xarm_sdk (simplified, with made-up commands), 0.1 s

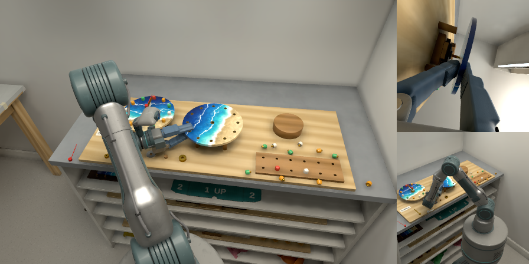R 488 47 92, 50 -87 1, -1 1 100, 9. Base. Camera -201 -171 789, 68 19 -71, 21 -98 -5
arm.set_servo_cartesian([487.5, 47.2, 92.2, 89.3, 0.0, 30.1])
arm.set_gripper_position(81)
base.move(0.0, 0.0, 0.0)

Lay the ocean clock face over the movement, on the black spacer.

arm.set_servo_cartesian([487.5, 47.1, 88.8, 88.9, 0.0, 30.1])
arm.set_gripper_position(0)
